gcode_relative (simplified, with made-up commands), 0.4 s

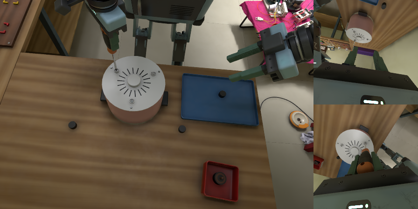R 346 -151 283, 0 0 -100, -78 -63 0, 33. L 425 166 324, 1 -71 -71, 100 1 1, 46. Base. Camera 718 -32 730, -40 4 -92, -7 100 7

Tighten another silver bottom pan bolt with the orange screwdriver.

T1 G91 G1 X0.1 Y-0.4 Z10.3 A-0.2 B0.0 C6.7 S0.0
